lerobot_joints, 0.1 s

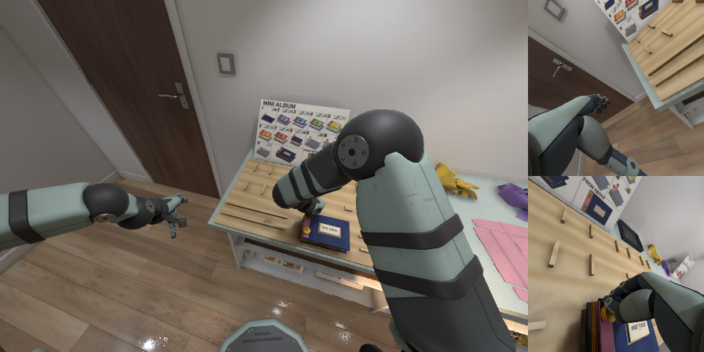R joints 132 -10 24 110 50 -12 69, 485 -190 67, 0 -1 -100, 46 -89 1, 0, tips 23 40 100, 19 44 104, 6 46 104, -8 36 47. L joints 136 54 43 131 56 19 -21, 458 247 117, -1 1 -100, -100 -1 1, 81, tips 13 25 94, 18 -104 95, 4 -105 96, -11 -105 93. Torso joints 680. Base. Camera 137 -4 616, 70 -4 -71, -6 -100 0
{"right_j1.pos": 132.2, "right_j2.pos": -9.6, "right_j3.pos": 23.9, "right_j4.pos": 109.9, "right_j5.pos": 50.3, "right_j6.pos": -12.0, "right_j7.pos": 69.5, "right_grip.pos": 0, "right_thumb_x.pos": 23.4, "right_thumb_y.pos": 39.8, "right_thumb_z.pos": 99.6, "right_index_x.pos": 18.7, "right_index_y.pos": 44.1, "right_index_z.pos": 104.2, "right_middle_x.pos": 5.7, "right_middle_y.pos": 46.5, "right_middle_z.pos": 104.4, "right_ring_x.pos": -8.2, "right_ring_y.pos": 35.9, "right_ring_z.pos": 47.2, "left_j1.pos": 136.5, "left_j2.pos": 53.9, "left_j3.pos": 43.2, "left_j4.pos": 130.8, "left_j5.pos": 55.9, "left_j6.pos": 19.5, "left_j7.pos": -21.3, "left_grip.pos": 100, "left_thumb_x.pos": 13.1, "left_thumb_y.pos": 25.5, "left_thumb_z.pos": 93.8, "left_index_x.pos": 18.0, "left_index_y.pos": -103.7, "left_index_z.pos": 95.0, "left_middle_x.pos": 3.7, "left_middle_y.pos": -105.0, "left_middle_z.pos": 95.7, "left_ring_x.pos": -10.9, "left_ring_y.pos": -105.0, "left_ring_z.pos": 92.5, "t1.pos": 679.9, "forward.pos": 0.0, "left.pos": 0.0, "turn_left.pos": 0.0}

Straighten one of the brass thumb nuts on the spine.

{"right_j1.pos": 132.5, "right_j2.pos": -9.4, "right_j3.pos": 24.3, "right_j4.pos": 110.9, "right_j5.pos": 49.7, "right_j6.pos": -11.4, "right_j7.pos": 69.2, "right_grip.pos": 0, "right_thumb_x.pos": 17.4, "right_thumb_y.pos": 39.8, "right_thumb_z.pos": 99.6, "right_index_x.pos": 18.7, "right_index_y.pos": 43.1, "right_index_z.pos": 103.2, "right_middle_x.pos": 4.7, "right_middle_y.pos": 43.5, "right_middle_z.pos": 102.4, "right_ring_x.pos": -8.2, "right_ring_y.pos": 34.9, "right_ring_z.pos": 49.2, "left_j1.pos": 136.6, "left_j2.pos": 54.0, "left_j3.pos": 43.2, "left_j4.pos": 130.9, "left_j5.pos": 56.0, "left_j6.pos": 19.5, "left_j7.pos": -21.3, "left_grip.pos": 100, "left_thumb_x.pos": 13.0, "left_thumb_y.pos": 26.0, "left_thumb_z.pos": 93.7, "left_index_x.pos": 17.9, "left_index_y.pos": -103.0, "left_index_z.pos": 94.7, "left_middle_x.pos": 3.7, "left_middle_y.pos": -105.0, "left_middle_z.pos": 95.7, "left_ring_x.pos": -10.8, "left_ring_y.pos": -104.2, "left_ring_z.pos": 93.2, "t1.pos": 679.8, "forward.pos": 0.0, "left.pos": 0.0, "turn_left.pos": 0.0}
